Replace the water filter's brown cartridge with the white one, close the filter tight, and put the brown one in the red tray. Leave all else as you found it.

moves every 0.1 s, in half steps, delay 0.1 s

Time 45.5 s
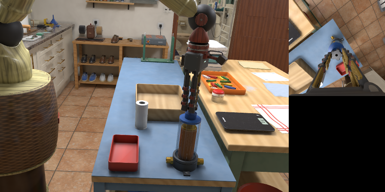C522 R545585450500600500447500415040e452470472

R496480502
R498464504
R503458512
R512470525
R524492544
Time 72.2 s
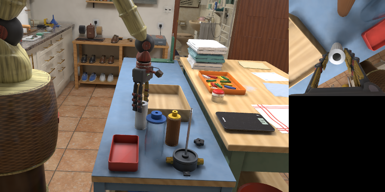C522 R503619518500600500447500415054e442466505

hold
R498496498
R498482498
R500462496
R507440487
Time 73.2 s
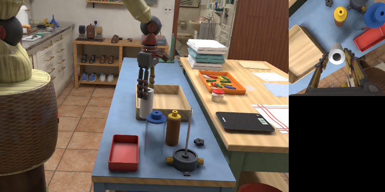C522 R508600510500600501447501415053e435457500

R542424431
R542428429
R544432428
R545434426
R545434426
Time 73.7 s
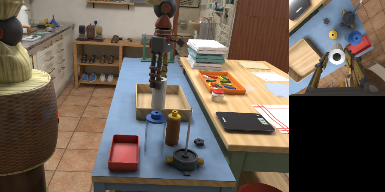C522 R520579490500600501447500415053e433453492

R545438424
R545440424
R547442422
R549444422
R547450422
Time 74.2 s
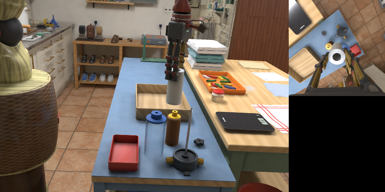C522 R533564470500600501447500415053e437453483

R545460426
R540470431
R531486446
R519504464
R508526483
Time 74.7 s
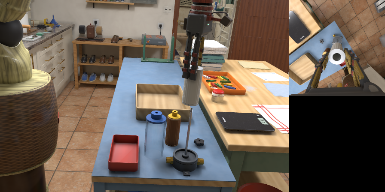C522 R544557452499600501447500415053e445460475

R502544496
R498568502
R498584502
R496598502
R496602502
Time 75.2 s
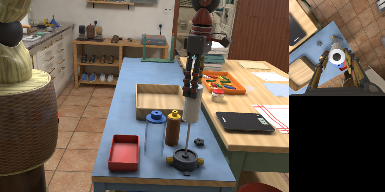C522 R545574450500600500447500415053e450465473

R496602502
R496598502
R496586504
R496572504
R496550502
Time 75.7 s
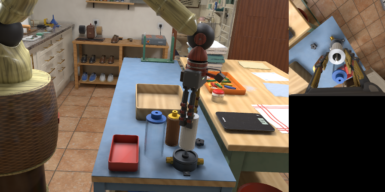C522 R545600450500600500447500415053e457476471

R496532502
R496512502
hold
hold
hold
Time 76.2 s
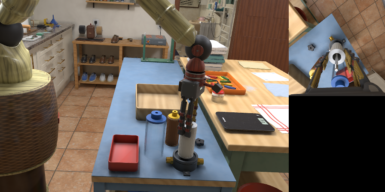C522 R545607450500600500447500415053e459480471

hold
hold
R498494504
hold
hold
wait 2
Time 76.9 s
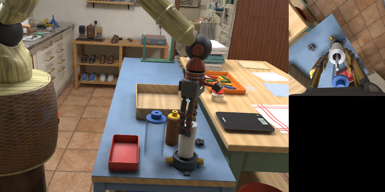C522 R545607451500600500447500415053e459480471

R496498502
R498500502
R498504502
R498506502
R496506502
R496506502
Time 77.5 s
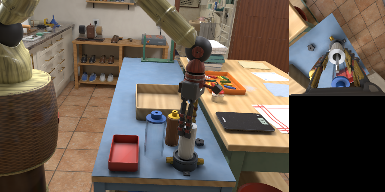C522 R545609451500600500447500415053e460481471

R496506502
R498506502
hold
hold
R498496502
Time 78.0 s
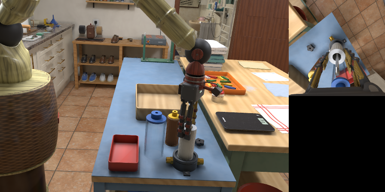C522 R545610451500600500447500415053e460482471

hold
hold
hold
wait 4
R498496502500500500519
hold
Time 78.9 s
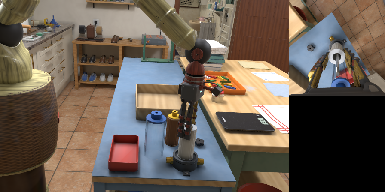C522 R545610451500600500447500415053e460482471

hold
hold
hold
hold
hold
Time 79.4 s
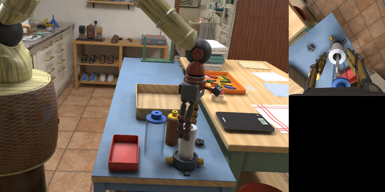C522 R545610451500600500447500415073e460482471

R496486500
R496472500
R496450500
R496430502
R500412502
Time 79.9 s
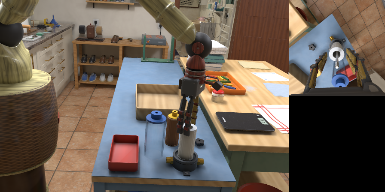C522 R545603451500600500447500415073e458479471

R500406502
R498416502
R498432502
R495450512
R492466527
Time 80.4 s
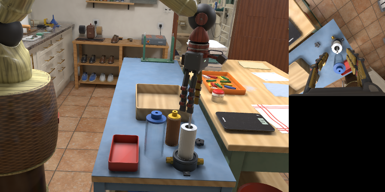C522 R545583451500600500447500415073e452470472

R486482549
R480496571
R474512588
R474522596
R474534596
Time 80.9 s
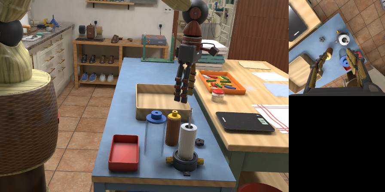C522 R541582467500600500447500415072e449465480

R476544590
R480552573
R485554553
R489546529
R493534511
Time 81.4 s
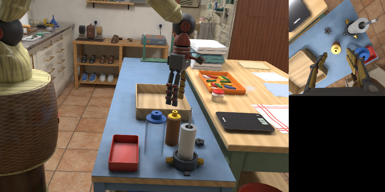C522 R537596487500600500447499415073e450467489

R496520502
hold
hold
hold
hold
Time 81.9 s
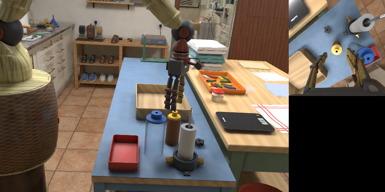C522 R536600487500600500447500415072e451469489

R498510502500500500472
R498524502
R498532502
R498528500
R496524500
R496516502
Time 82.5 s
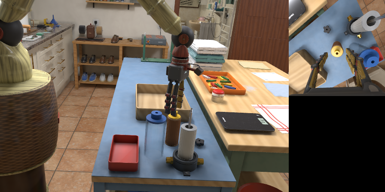C522 R537606487499600500447500415065e454472489

R496508502
hold
hold
hold
R498496500500500500468
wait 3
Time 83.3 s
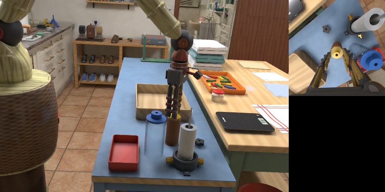C522 R536609487500600500447500415044e455474489

hold
hold
hold
hold
R498496502
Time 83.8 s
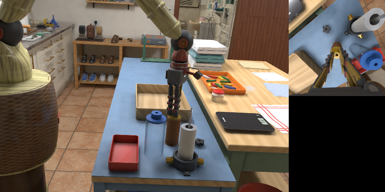C522 R536609487500600500447500415020e455474489

hold
hold
R496496502500500498490
R496488500
R498472500
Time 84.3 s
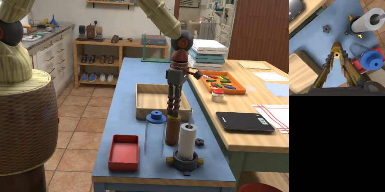C522 R536609487500600500447500415019e455473489

R500452498
R501436492
R502424478
R507416460
R513418443
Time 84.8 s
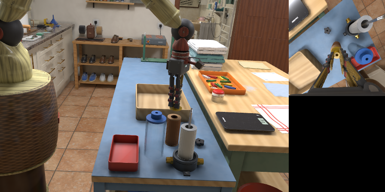C522 R537597485501600500447501415019e450467488

R514428431
R517436421
R517446417
R517456417
R515472423
